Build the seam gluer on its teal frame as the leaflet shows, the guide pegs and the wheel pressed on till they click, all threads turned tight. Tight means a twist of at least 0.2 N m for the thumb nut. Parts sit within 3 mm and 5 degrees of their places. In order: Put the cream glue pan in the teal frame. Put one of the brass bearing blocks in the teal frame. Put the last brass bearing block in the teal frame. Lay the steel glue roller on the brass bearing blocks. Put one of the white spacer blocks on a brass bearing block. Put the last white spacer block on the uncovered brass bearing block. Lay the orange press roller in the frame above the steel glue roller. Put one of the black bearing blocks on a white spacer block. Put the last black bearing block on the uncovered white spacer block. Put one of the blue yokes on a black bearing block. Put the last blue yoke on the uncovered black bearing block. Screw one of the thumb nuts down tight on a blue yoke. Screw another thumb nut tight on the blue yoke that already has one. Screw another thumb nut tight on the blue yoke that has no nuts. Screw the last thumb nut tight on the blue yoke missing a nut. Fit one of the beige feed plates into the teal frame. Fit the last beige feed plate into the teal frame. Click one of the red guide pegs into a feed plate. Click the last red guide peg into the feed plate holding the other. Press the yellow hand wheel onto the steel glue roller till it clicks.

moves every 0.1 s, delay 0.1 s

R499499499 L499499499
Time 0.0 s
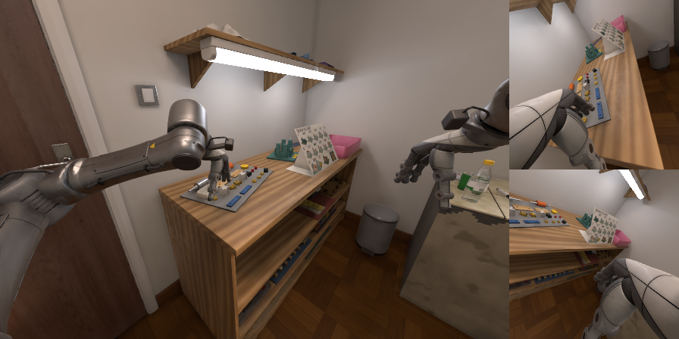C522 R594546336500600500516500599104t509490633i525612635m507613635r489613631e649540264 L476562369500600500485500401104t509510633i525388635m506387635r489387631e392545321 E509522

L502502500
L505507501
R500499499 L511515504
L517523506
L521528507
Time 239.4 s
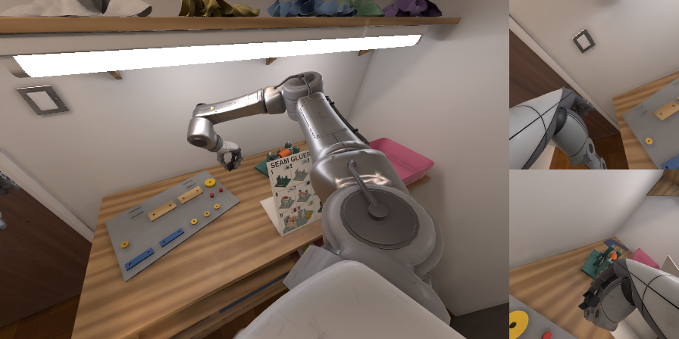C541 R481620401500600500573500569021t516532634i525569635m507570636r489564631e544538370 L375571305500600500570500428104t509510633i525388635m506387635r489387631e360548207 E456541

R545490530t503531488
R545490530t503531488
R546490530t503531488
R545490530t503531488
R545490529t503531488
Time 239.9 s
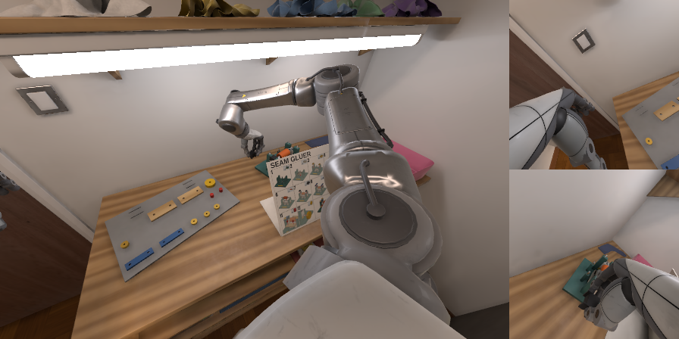C541 R502616416501600499572500569021t516532634i525569635m507570635r489564631e559535368 L375571305500600500570500428104t509510633i525388635m506387635r489387631e360548207 E456541

R545490530t503531488
R545490530t503531488
R545490529501499500500t503531488
R545490529t502531488
R545489529t502531488
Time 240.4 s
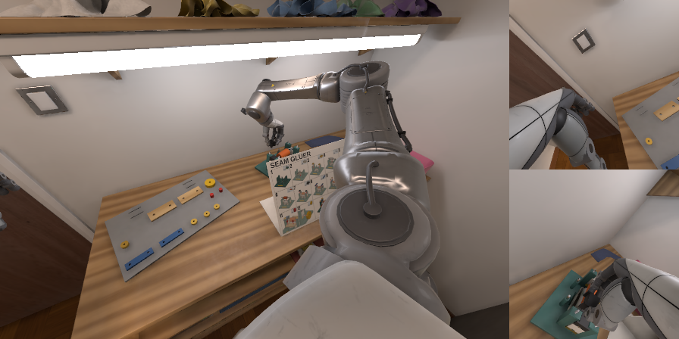C541 R528612433501600499572500570021t516532634i525569635m507570635r489564631e574532362 L375571305500600500570500428104t509510633i525388635m506387635r489387631e360548207 E456541

R545491529t502531488
R544498529t502531488m499487495
R542507528t502531488
R532522521t502531488e495512504
R520533513t502531488e491515506
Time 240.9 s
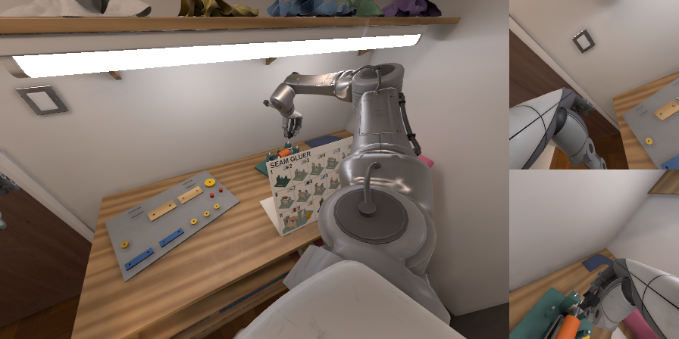C541 R548611448500600499572500570021t516532634i525569635m506570636r489564631e578534361 L375571305500600500570500428104t509510633i525388635m506387635r489387631e360548207 E456541

R509532505t502531488
R503524500501500500500t502531488
R499512498t502531488
Rt502531488
Rt502531488
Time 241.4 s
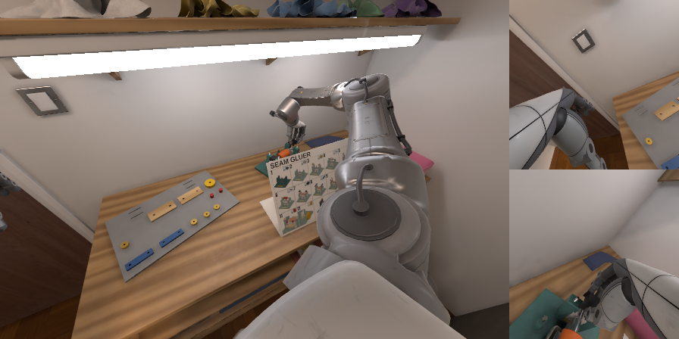C541 R554625452500600500571500570021t516532634i525569635m506570636r489564631e576540363 L375572305500600500570500428104t509510633i525388635m506387635r489387631e360548207 E456541

Rt502531488
Rt502531488
Rt502531488
R499498498t502531488
R499498497t502531488
Rt502531488
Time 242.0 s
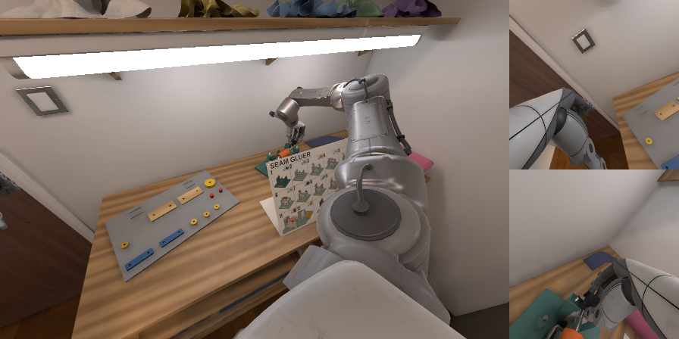C541 R554625452500600500571500570021t516532634i525569635m506570636r489564631e576540363 L375572305500600500570500428104t509510633i525388635m506387635r489387631e360548207 E456541

Rt502531488
Rt502531488
Rt502531488
Rm500487494r500508500
hold
Rr500509500
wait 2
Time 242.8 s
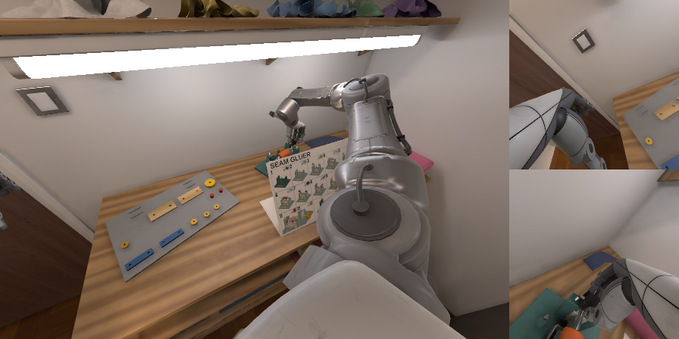C541 R554625452500600500571500570021t516532634i525569635m507570635r489572631e576540363 L375572305500600500570500428104t509510633i525388635m506387635r489387631e360548207 E456541

hold
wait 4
R500499497500501501500
R500501496500502501500
R501502496
R500503497
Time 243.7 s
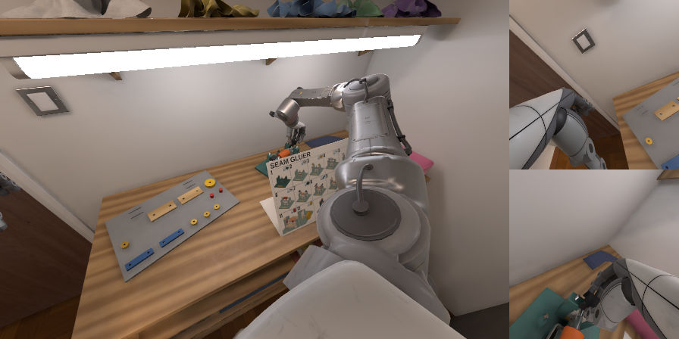C541 R554625451499600500573500569021t516532634i525569635m507569635r489574631e576540363 L375572305500600500570500428104t509510633i525388635m506387635r489387631e360548207 E456541

R500503498
R500504499
hold
hold
hold
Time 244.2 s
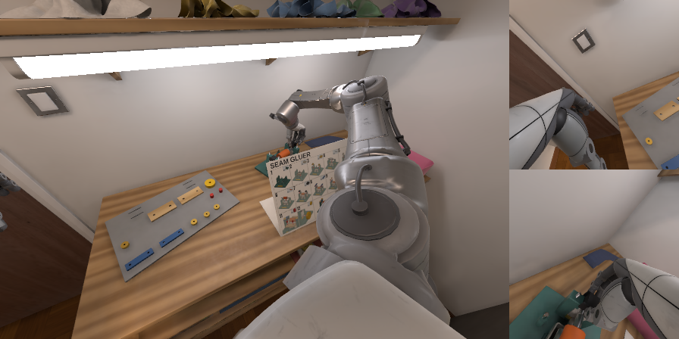C541 R554627451500600500573500569021t516532634i525569635m507569635r489574631e576541363 L375572305500600500570500428104t509510633i525388635m506387635r489387631e360548207 E456541

hold
R499502498
R499507498
R499510498
R499509498
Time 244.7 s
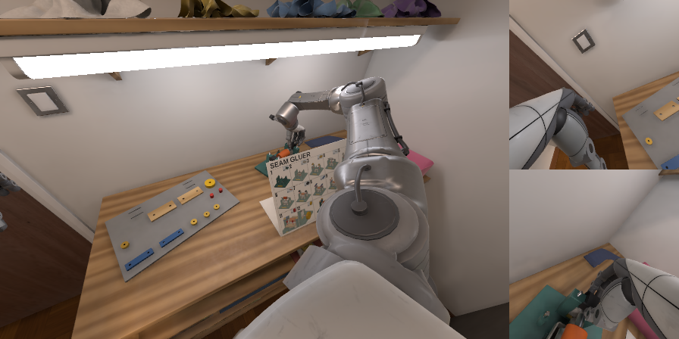C541 R554630451500600500573500569021t516532634i525569635m507569635r489574631e575541363 L375572305500600500570500428104t509510633i525388635m506387635r489387631e360548207 E456541

R499505498
hold
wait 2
Rt503516495i499490497m500493497
Rt500501500i500499500m500499500
Rt500499500i500501500m500501500r500501500
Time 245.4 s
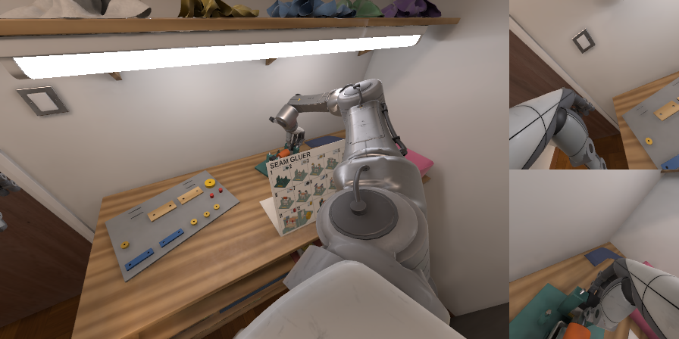C541 R554632451500600500573500569022t516532634i525569635m508570635r489574631e574543364 L375572305500600500570500428104t509510633i525388635m506387635r489387631e360548207 E456541

hold
Rt500499500i500500499r500502500
Ri500500499m500501500r500502500
Rt499494500i500504500m500504500r500505500
Ri499504500m499504499r500503500
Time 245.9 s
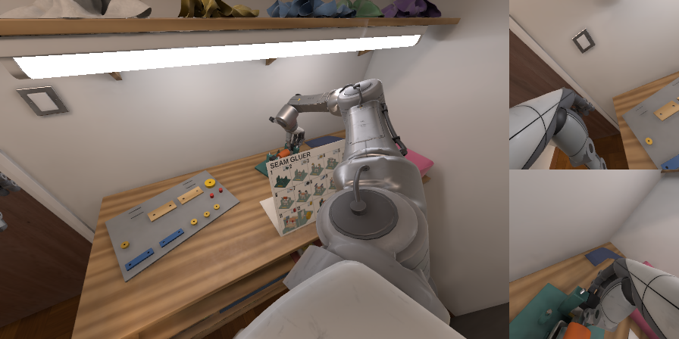C541 R554632451499600500573500569025t515531634i526572635m507573636r489577631e574543364 L375572305500600500570500428104t509510633i525388635m506387635r489387631e360548207 E456541

Rt499493501m499503500
Rm499500500r500499500
Rt499495501r500498500
Rr500497500
Ri500499500
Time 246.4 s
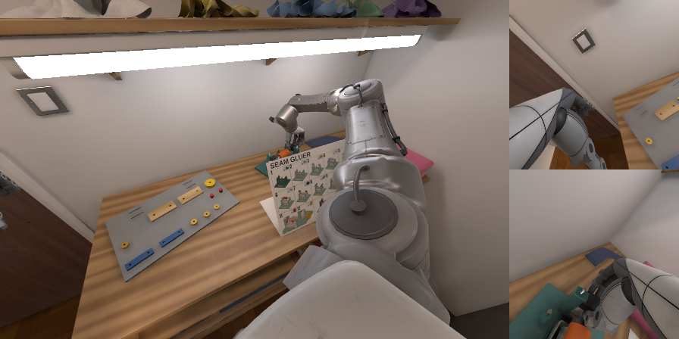C541 R554632451499600500573501569033t515526634i525576635m506575635r489577631e575543364 L375572305500600500570500428104t509510633i525388635m506387635r489387631e360548207 E456541

Rt499496501
hold
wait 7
R499492498
R498484497
R496474496500499499500t500500499
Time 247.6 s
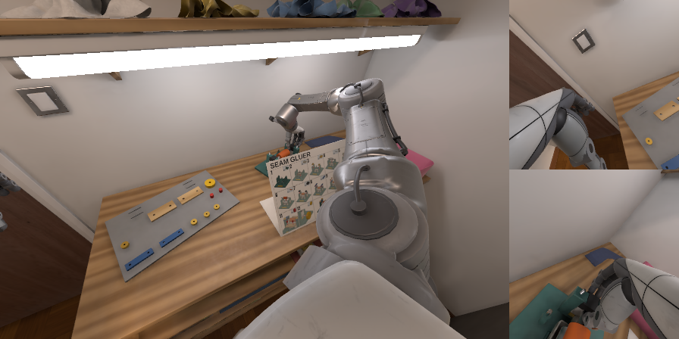C541 R553629451499600500573501569036t514523635i525575635m506575635r489576631e575541363 L375572305500600500570500428104t509510633i525388635m506387635r489387631e360548207 E456541

R494469494500498499500t500503499
R493471493500497500500
R494478495
R496488497
hold
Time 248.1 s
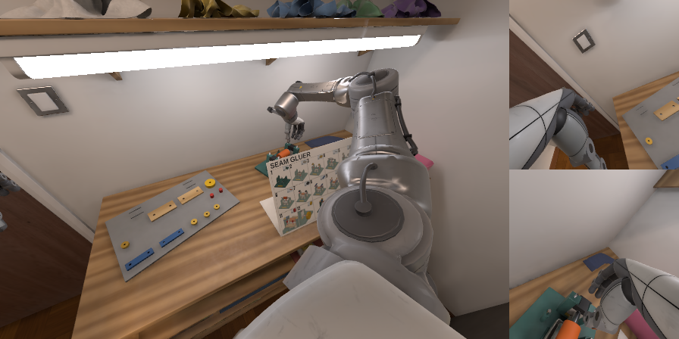C541 R550618449500600500570500571033t514526634i525575635m506575635r489576631e578536362 L375572305500600500570500428104t509510633i525388635m506387635r489387631e360548207 E456541

hold
hold
hold
hold
R501498498
hold
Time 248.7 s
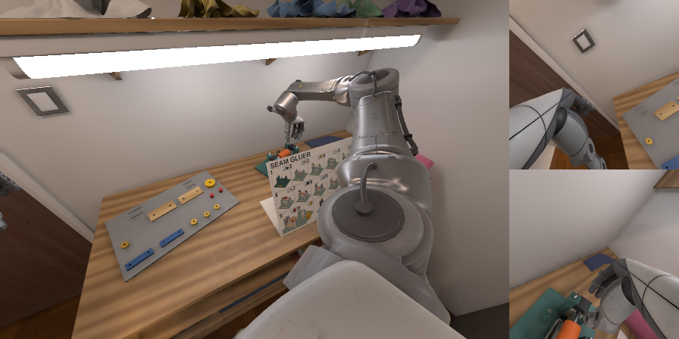C541 R550617449500600500570500571033t514526634i525575635m506575635r489576631e578536361 L375572305500600500570500428104t509510633i525388635m506387635r489387631e360548207 E456541

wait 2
Rt500499501i500502501
Rt499492502i499511503m500492496r500494498
Rt497479502i496524502m499477476r499480485
Rt495471499i494531499m500475460r500468464
Rt496473497i494525496m501483455r500476453
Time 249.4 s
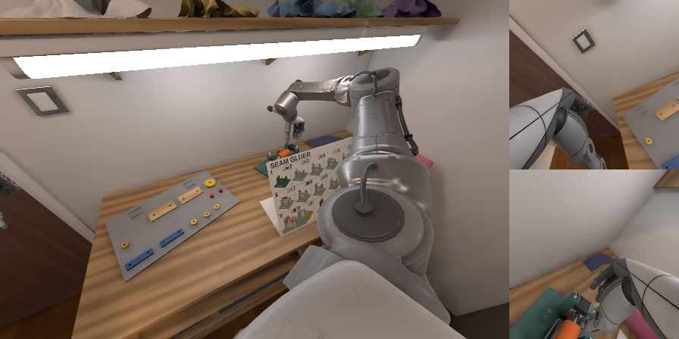C541 R551617449500600500570500571053t511506636i521599638m505552611r488554614e578536361 L375572305500600500570500428104t509510633i525388635m506387635r489387631e360548207 E456541

Ri496513497m501495471r501489459
Rr501500478
Ri499503499m500500496r501500491
Rr500500497
R499494497t501505501i499494501
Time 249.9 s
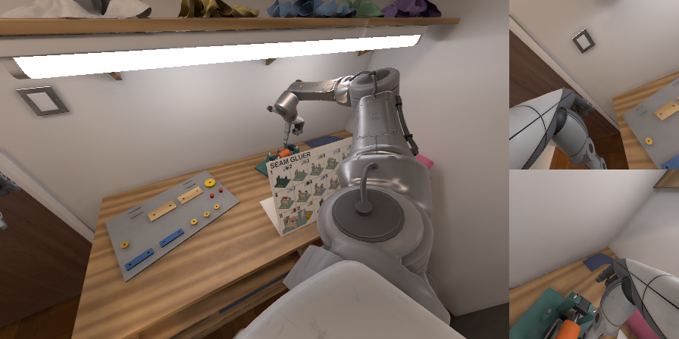C541 R551617449500600500570500571074t509490633i517612634m506547581r489543572e578536361 L375572305500600500570500428104t509510633i525388635m506387635r489387631e360548207 E456541

R497487495501499500500t501509501i499490501
R490483488501496500500t502511501i500489501
R478487477500493500500t502510500i500490500
R467494468500490500500t501509499i500490497
R460500463500488500500t502509496i500490494
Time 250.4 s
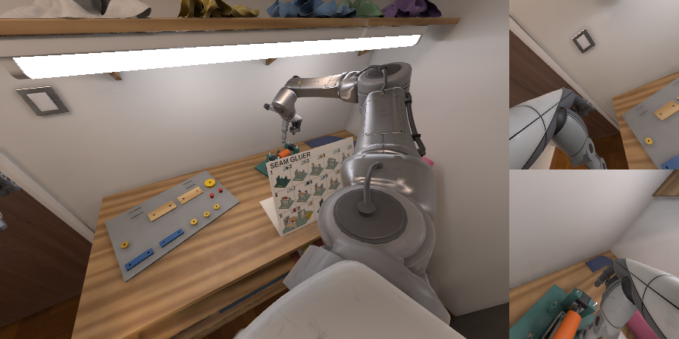C541 R542612441500600501564500577050t511505634i516595635m506547581r489543572e582532359 L375572305500600500570500428104t509510633i525388635m506387635r489387631e360548207 E456541

R458503461500487500500t502509493i500490491
R458504460499486500500t502510490i500491491
R457504459499486500500t502510492i500491494e492497503
R457504459500487500500t502510495i501491497
R457504460500487500500t501508498i500497499
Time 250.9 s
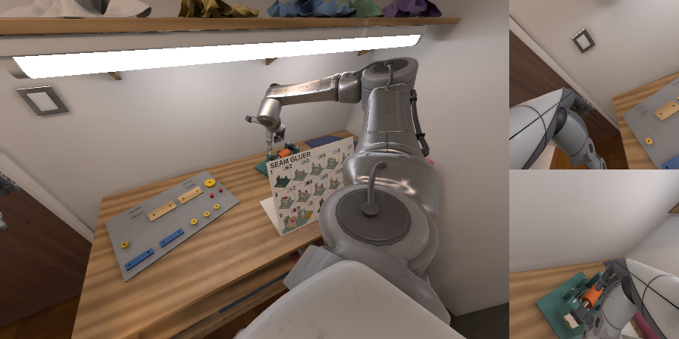C541 R520614421500600502543499590026t515521623i517579624m506547581r489543572e581529359 L375571305500600500570500428104t509510633i525388635m506387635r489387631e360548207 E456541

R458505460499487500500i501496500
R458505460499486500500t499498503i501495499m500500499r500500499
R458504460500487500500t499492501i500499500r500501500
R458504459500487500500t500496499i499500500
R458504459500487500500t500501498e473504511
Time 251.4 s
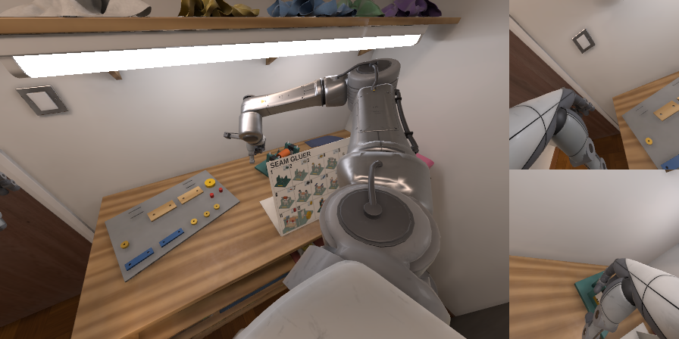C541 R498617401500600502521498598026t514519623i517575623m506547580r489544571e573531363 L375571305500600500570500428104t509510633i525388635m506387635r489387631e360548207 E456541

R457504460499486500500t501504499e470504511
R457504460499487500500t501506500r500499500e467504511
R458504460500487501500t501509498i502491497m500500499r500500498
R458504460500487501500t500501500i500499500m500500501r500499500
R458504460500487500500t500500501i500502501m500500501
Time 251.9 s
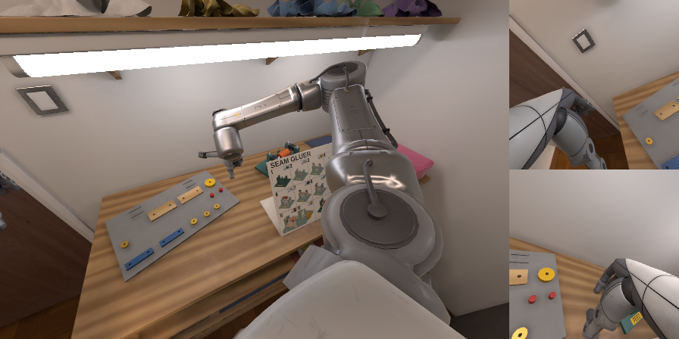C541 R479619382499600502499498600015t516528621i518571622m506547579r489544571e560533367 L375571305500600500570500428104t509510633i525388635m506387635r489387631e360548207 E456541

R458505460500487500500t500498501r500500501
R459505460500486500500
R458504460500486500500
R458504460500487500500
R459504460500487501500
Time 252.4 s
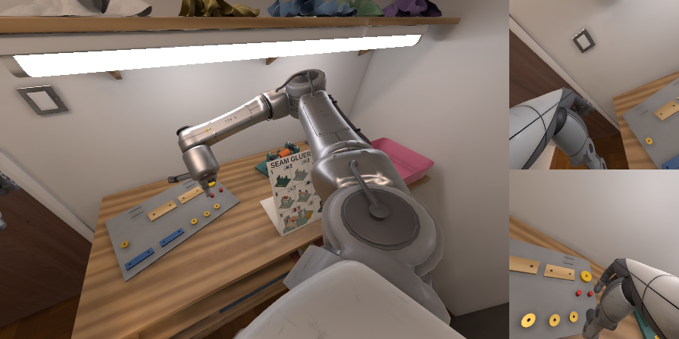C541 R457622362500600502475498597019t516526622i518575624m506547580r489543571e538538370 L375571305500600500570500428104t509510633i525388635m506387635r489387631e360548207 E456541

R459504460500487501500
R459504460500487501500
R458505460500486500500e452508490
R458504461500486500500e454507488
R459505461500487501500e456508486
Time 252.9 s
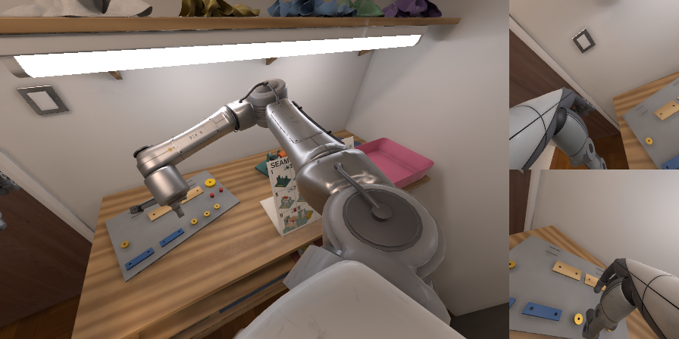C541 R432626340500600502451498587019t516526622i518575624m506547580r489543571e509543366 L375571305500600500570500428104t509510633i525388635m506387635r489387631e361548207 E456541

R460507461500487501500
R462514463500488501500
R464523466500488501500
R472534473500490501500
R481542482500493501500
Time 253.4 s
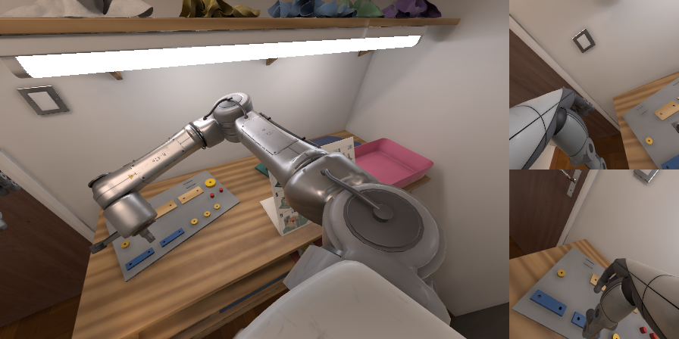C541 R413636322499600502433498575019t516526622i518575624m506547580r489543571e489552357 L376572305500600500570500428104t509510633i525388635m506387635r489387631e361548208 E456541

R490540490
R497531496500499501500
R501518499
R502508500
hold
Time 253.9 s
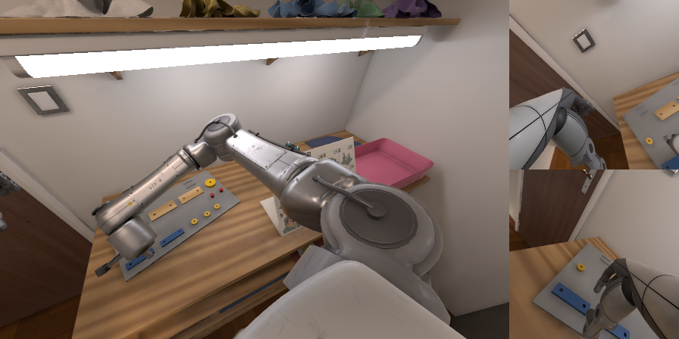C541 R410649319498600502431497573019t516526622i518575624m506547580r489543571e485561353 L376571305500600500570500428104t509510633i525388635m506387635r489387631e361548207 E456541

hold
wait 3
R502499500
R503500502
hold
hold
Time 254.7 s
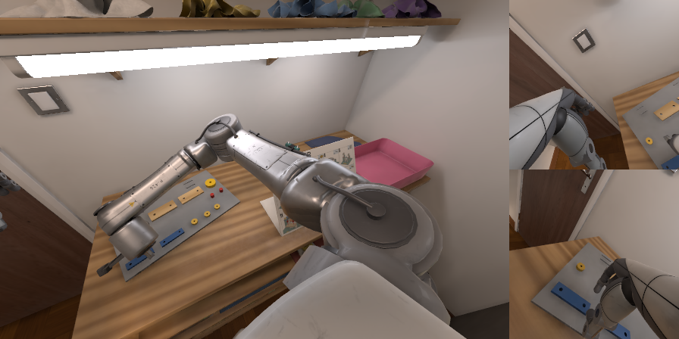C541 R410650319498600502431497573019t516526622i518575624m506547580r489543571e486561354 L376572305500600500570500428104t509510633i525388635m506387635r489387631e361548207 E456541

hold
R496504496
R492510492
R491516491
R493519494
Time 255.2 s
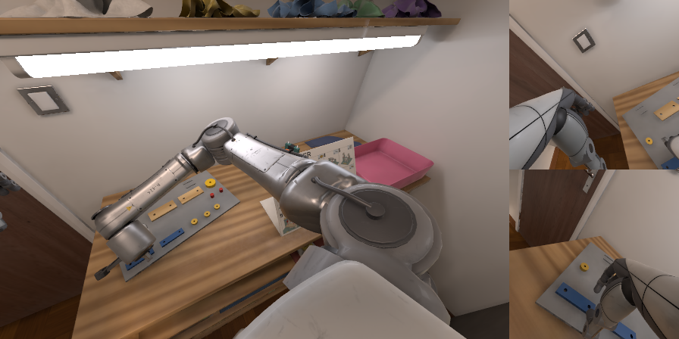C541 R407654317499600502431498573019t516526622i518575624m506547580r489543571e483565351 L376572305500600500570500428104t509510633i525388635m506387635r489387631e361548207 E456541

R497518496
R500514499
R502507500
hold
hold
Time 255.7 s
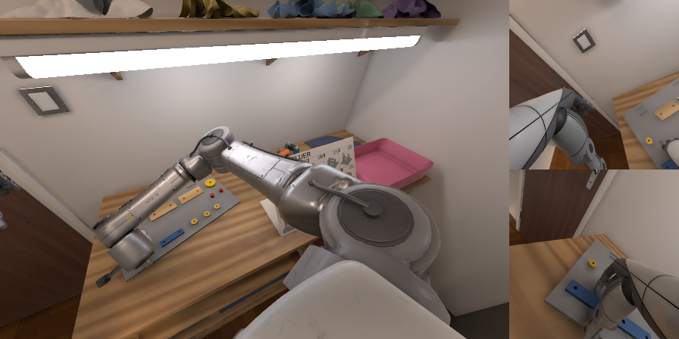C541 R406659316498600502431497573019t516526622i518576623m506547580r489543571e481568350 L375571305500600500570500428104t509510633i525388635m506387635r489387631e360548208 E456541

hold
Rt500501501i499499501
Rt501504501i500496501
hold
R502504500t501505500i501495500
Rt501505500i501495500
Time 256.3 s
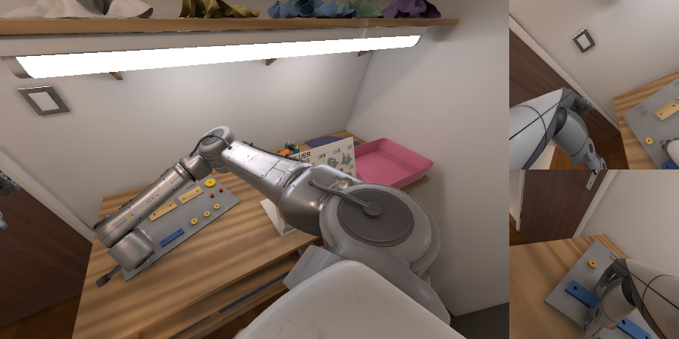C541 R406659316498600502431497573016t516528622i517574624m506547580r489543571e481568350 L375572305500600500570500428104t509510633i525388635m506387635r489387631e360548208 E456541

Rt501505500i501495500
hold
Rt500504500i500495500
Rt500504500
Rt500504500
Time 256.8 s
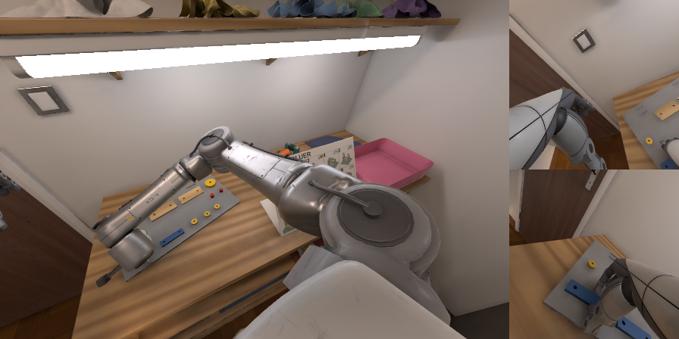C541 R406659316497600502431496573010t517534622i518573623m506547580r489543571e482568349 L375572305500600500570500428104t509510633i525388635m506387635r489387631e361548208 E456541

Rt500499500
Rt500504499i501494498m500500499
Rt501515494i503483493m500500497r500500497
Rt503526489i505474487m500500496
Rt503528488i505473486r500500497
Rt503528488m500500497r500500497
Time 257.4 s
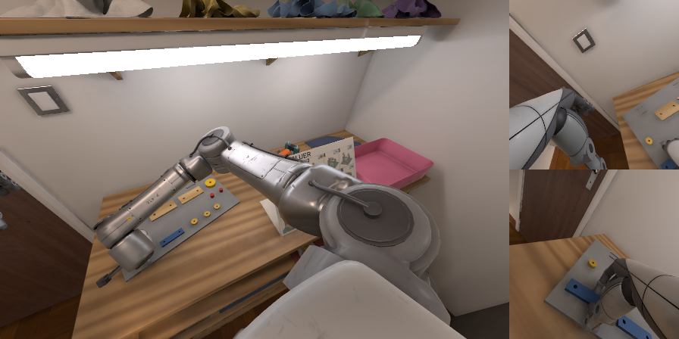C541 R406659316498600502431497573006t517536621i519570622m506547576r489544569e481569349 L375571305500600500570500428104t509510633i525388635m506387635r489387631e360548208 E456541

Rt503527488m500500497r500500497
Rt503527488m500500497r500500497
Rt503527488m500500497r500501497
Rt503527488m501500497r500501497
Rt503527488m501500497r500501497
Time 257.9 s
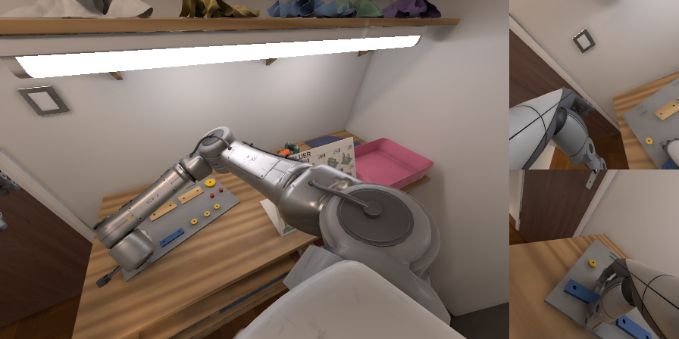C541 R406659316498600502431497573006t517536621i520570622m507547572r489544564e481569349 L375571305500600500570500428104t509510633i525388635m506387635r489387631e360548208 E456541

R502501500t503527488m500500497r500501497
R502494500t503527488m500501498
R502485500t503527488m500501498r500501499
R503469502500501500500t503527488m500501499r500501499
R507457504500502500500t504528487m500501499
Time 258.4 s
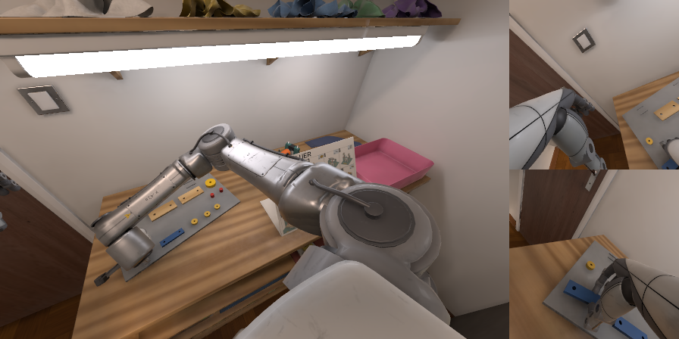C541 R407655316498600502431497573007t517536621i520570623m507548568r489546561e482567350 L376572305500600500570500428104t509510633i525388635m506387635r489387631e361548207 E456541

R514451510500504500500t504528487
R522453517500507500500t504528487
R530461525499511500500t504528487e528478519
R536471531499513499500t504528487
R540481535500514499500t504527487
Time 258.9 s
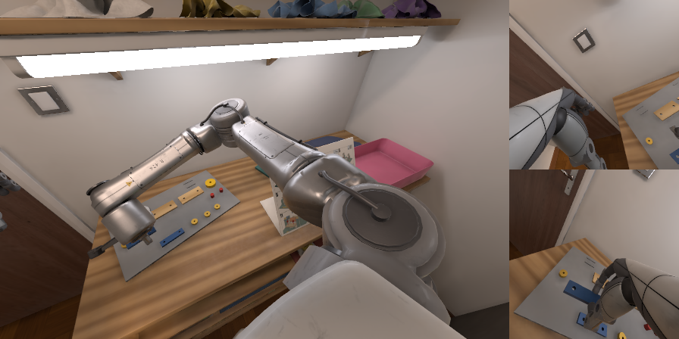C541 R416634325498600502441497581007t517536622i520570623m507549568r489546560e490552358 L376572305500600500570500428104t509510633i525388635m506387635r489387631e361548208 E456541

R542487536500515499500t504527487
R543491536500515500500t504527487
R543492536500515500500t504528487
R544492536500516499500
R544492536500516499500
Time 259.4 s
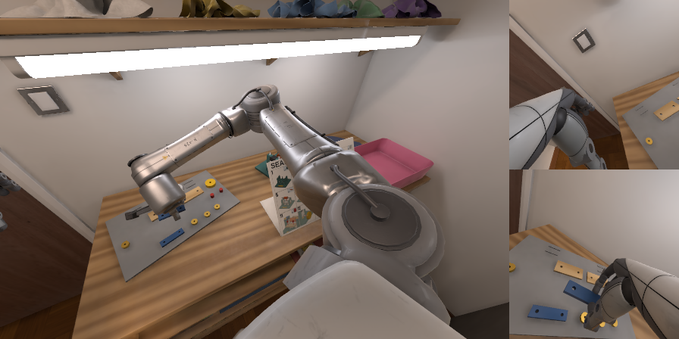C541 R439627345498600502467498594007t517536622i520570623m507549568r489546560e514545368 L375572305500600500570500428104t509510633i525388635m506387635r489387631e360548207 E456541

R543492536501515499500
R543493536501515499500
R543493536500516499500
R542492536500516500500
R542492535500515500500
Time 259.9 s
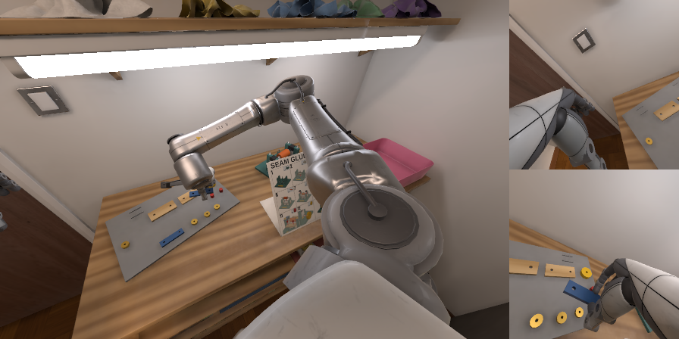C541 R461624364499600502494498600007t517536622i520570623m507549568r489546560e536541371 L375572305500600500570500428104t509510633i525388635m506387635r489387631e360548207 E456541

R542492535500515499500
R542492535500515499500
R542492535501515499500
R542492535501515500500
R541491535500515500500
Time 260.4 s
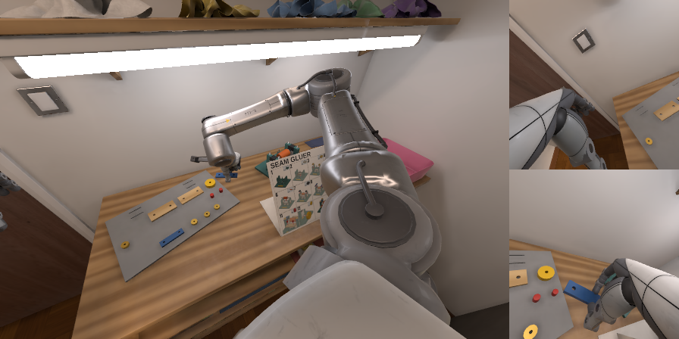C541 R481621381500600502518498598007t517536622i520570623m507549568r489546560e553537369 L375572305500600500570500428104t509510633i525388635m506387635r489387631e360548207 E456541

R541491535500515499500
R541492535501515499500
R542492535501515500500
R542491535501515500500
R542491534500515500500
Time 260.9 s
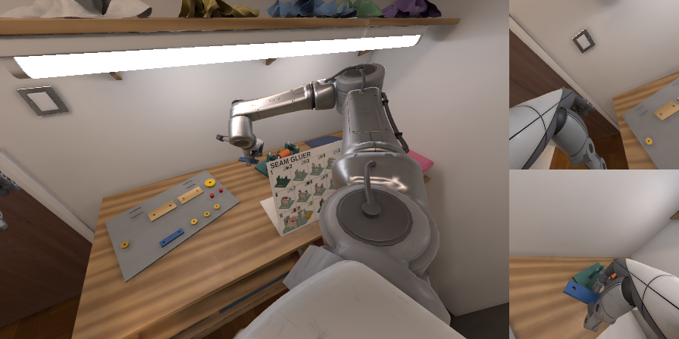C541 R505616402501600502546498589007t517536622i520570623m507549568r489546560e572533364 L375572305500600500570500428104t509510633i525388635m506387635r489387631e360548207 E456541

R541492534500515499500e512495494
R541492535501515499500t507528486i503474486e509495495
R539494534501515500500
R535506529501513500500
R527520521501509500500
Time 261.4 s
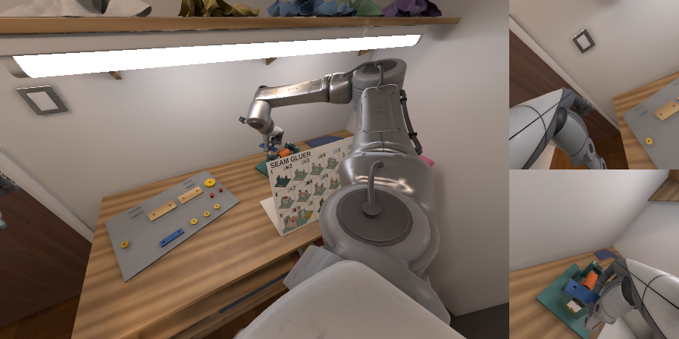C541 R523614419501600501567498575007t517536622i519570623m507549568r489546560e577531361 L375571305500600500570500428104t509510633i525388635m506387635r489387631e360548207 E456541

R515524511501505500500
R505520503
R500510499
Rt507528486i505475487
hold
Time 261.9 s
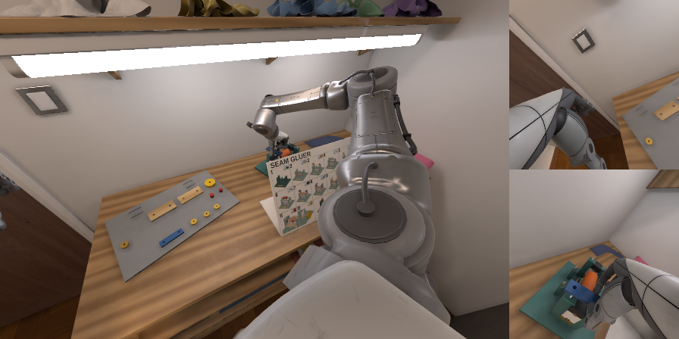C541 R529623423501600502571498570007t517536622i518570623m507549568r489546560e577535362 L375571305500600500570500428104t509510633i525388635m506387635r489387631e360548207 E456541

hold
hold
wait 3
R499498498
R499498497
R499498497
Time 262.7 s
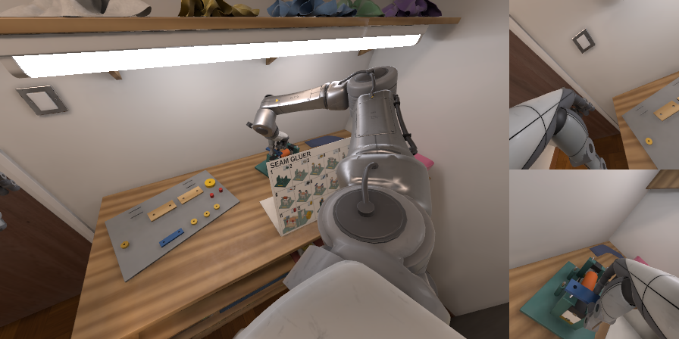C541 R529623423501600502571498570007t517536622i518570623m507549568r489546560e577535362 L375571305500600500570500428104t509510633i525388635m506387635r489387631e360548207 E456541

hold
hold
R501502495500502503500
R502506492500503506500
R503506493500503506500
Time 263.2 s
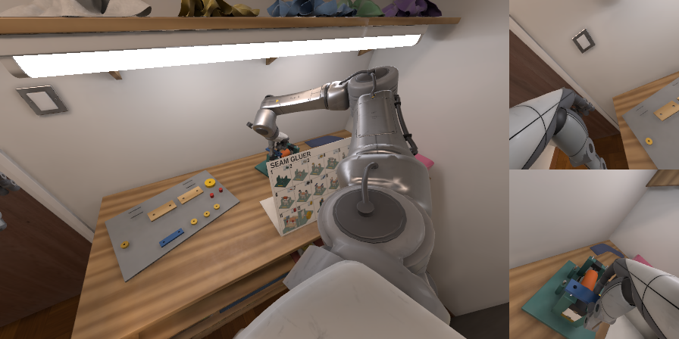C541 R529625422497600502573501569007t517536622i518570623m507549568r489546560e578535361 L375571305500600500570500428104t509510633i525388635m506387635r489387631e360548207 E456541

R503504497
R501504500
R501504500
R500503499
R500502498t507528485
